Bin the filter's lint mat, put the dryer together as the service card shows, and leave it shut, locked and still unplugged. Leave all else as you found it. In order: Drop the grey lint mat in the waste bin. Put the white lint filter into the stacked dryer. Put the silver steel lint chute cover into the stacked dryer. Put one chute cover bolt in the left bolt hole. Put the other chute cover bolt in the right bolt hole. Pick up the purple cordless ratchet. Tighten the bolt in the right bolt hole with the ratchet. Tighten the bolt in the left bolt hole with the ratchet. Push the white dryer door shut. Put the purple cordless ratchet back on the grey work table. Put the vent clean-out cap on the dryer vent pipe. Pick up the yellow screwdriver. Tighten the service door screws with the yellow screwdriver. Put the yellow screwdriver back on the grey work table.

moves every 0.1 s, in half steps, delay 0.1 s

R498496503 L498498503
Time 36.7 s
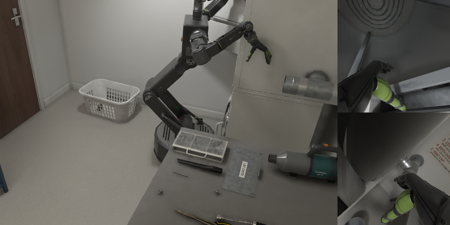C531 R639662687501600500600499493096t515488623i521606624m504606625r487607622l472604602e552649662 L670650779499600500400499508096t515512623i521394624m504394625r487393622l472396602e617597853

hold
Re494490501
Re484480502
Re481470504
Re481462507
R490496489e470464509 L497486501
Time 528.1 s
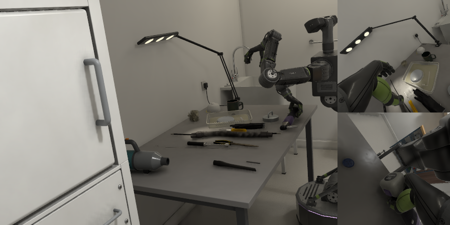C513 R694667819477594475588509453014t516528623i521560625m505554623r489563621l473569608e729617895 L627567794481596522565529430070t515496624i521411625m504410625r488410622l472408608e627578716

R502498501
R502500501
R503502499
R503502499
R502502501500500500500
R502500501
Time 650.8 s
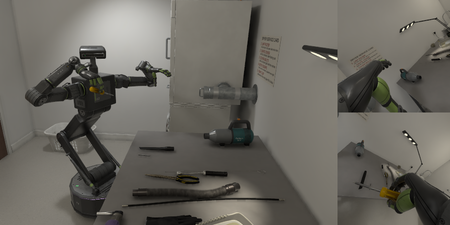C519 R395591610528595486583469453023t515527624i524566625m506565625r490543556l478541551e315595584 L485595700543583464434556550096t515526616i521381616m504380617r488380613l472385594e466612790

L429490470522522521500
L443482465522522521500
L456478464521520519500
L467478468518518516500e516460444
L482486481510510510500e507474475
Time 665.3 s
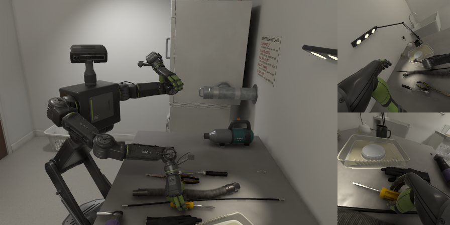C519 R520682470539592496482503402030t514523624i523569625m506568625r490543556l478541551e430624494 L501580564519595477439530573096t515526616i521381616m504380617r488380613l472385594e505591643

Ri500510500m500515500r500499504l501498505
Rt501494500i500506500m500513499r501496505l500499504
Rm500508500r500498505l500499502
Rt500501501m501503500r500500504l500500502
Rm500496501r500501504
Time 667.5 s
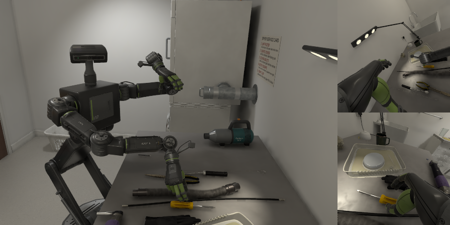C519 R519664470539592495482502402048t515515624i523579625m507578625r490540566l479539560e428616488 L501580564519595477439530573096t515526616i521381616m504380617r488380613l472385594e505591643

R464422509493482504500e465472451
R449424512490474504500e454476442
R440428515488468505500e447474440
R436432516487466507500
R439432516487466507500
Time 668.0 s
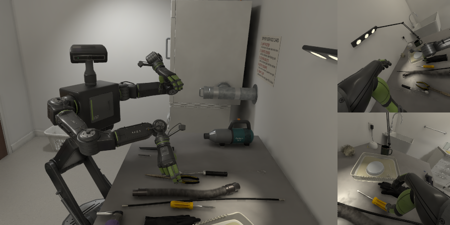C519 R508644473537593495504493400048t515515624i523579625m507578625r490540566l479539560e416609472 L501580564519595477439530573096t515526616i521381616m504380617r488380613l472385594e505591643

R439432516488466505500
R439430516488464505500
R436430516487466507500e445464464
R437430517487466507500e446458468
R437432517488466505500
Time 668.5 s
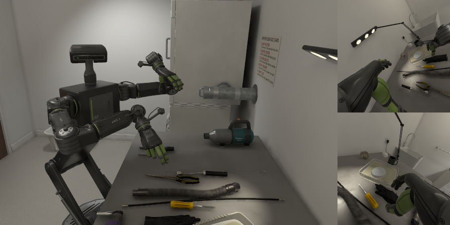C519 R491626477534594494536482408048t515515624i523579625m507578625r490540566l479539560e401600462 L501580564519595477439530573096t515526616i521381616m504380617r488380613l472385594e505591643

R439432516488466505500
R439430516487466507500
R440430518487466507500
R440430518488466505500
R437430517488466505500
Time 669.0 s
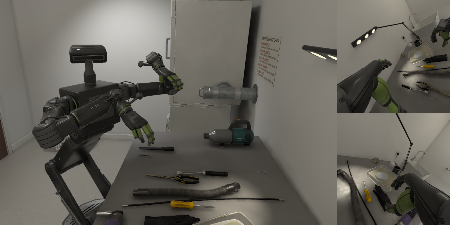C519 R475607482532595493563473427048t515515624i523579625m507578625r490540566l479539560e386592456 L501580564519595477439530573096t515526616i521381616m504380617r488380613l472385594e505591643

R437430517487466507500e442466491
R440430518487466507500
R440430518488466505500
R441432516488466505500
R446438515488470505500
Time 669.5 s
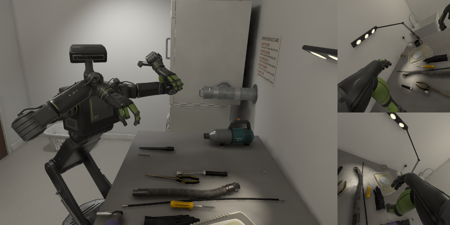C519 R458589486530595491584469455048t515515624i523579625m507578625r490540566l479539560e371584455 L501580564519595477439530573096t515526616i521381616m504380617r488380613l472385594e505591643

R457452513490478504500
R477474508496488501500
hold
hold
hold
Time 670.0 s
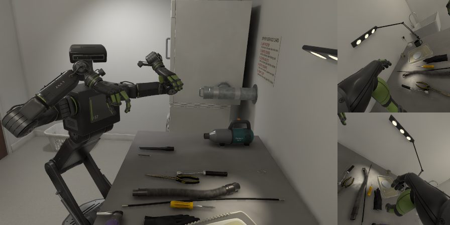C519 R451581488529595490590469469048t515515624i523579625m507578625r490540566l479539560e368582455 L501580564519595477439530573096t515526616i521381616m504380617r488380613l472385594e505591643

hold
hold
R498498504
hold
hold
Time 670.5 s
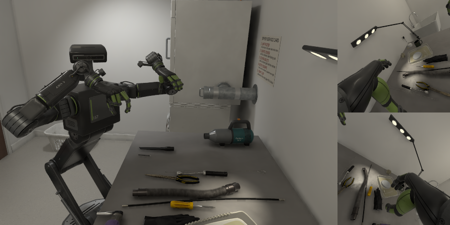C519 R451581488529595490590469469048t515515624i523579625m507578625r490540566l479539560e368582455 L501580564519595477439530573096t515526616i521381616m504380617r488380613l472385594e505591643

hold
hold
hold
hold
hold
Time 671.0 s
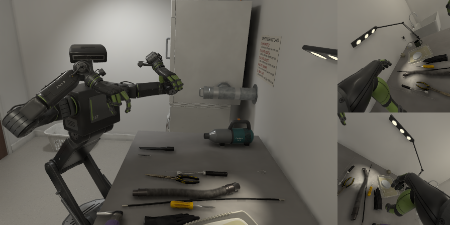C519 R451581488529595490590469469048t515515624i523579625m507578625r490540566l479539560e368582455 L501580564519595477439530573096t515526616i521381616m504380617r488380613l472385594e505591643

hold
hold
hold
hold
hold
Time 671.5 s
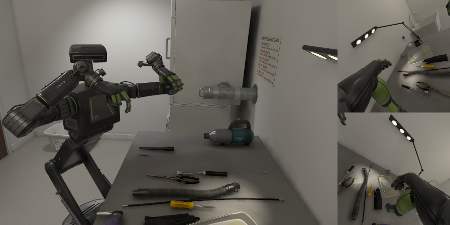C519 R451581488529595490590469469048t515515624i523579625m507578625r490540566l479539560e368582455 L501580564519595477439530573096t515526616i521381616m504380617r488380613l472385594e505591643

hold
hold
hold
hold
hold
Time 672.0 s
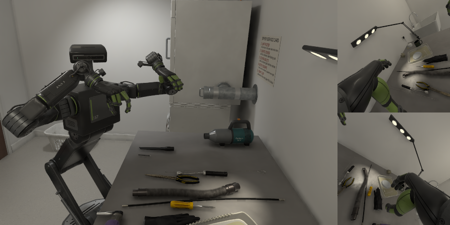C519 R451581488529595490590469469048t515515624i523579625m507578625r490540566l479539560e368582455 L501580564519595477439530573096t515526616i521381616m504380617r488380613l472385594e505591643

hold
hold
hold
hold
hold
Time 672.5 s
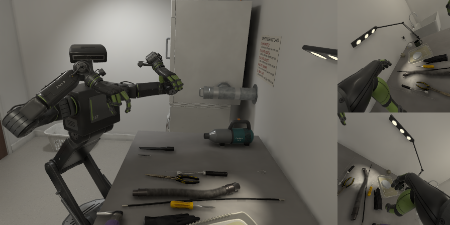C519 R451581488529595490590469469048t515515624i523579625m507578625r490540566l479539560e368582455 L501580564519595477439530573096t515526616i521381616m504380617r488380613l472385594e505591643

done
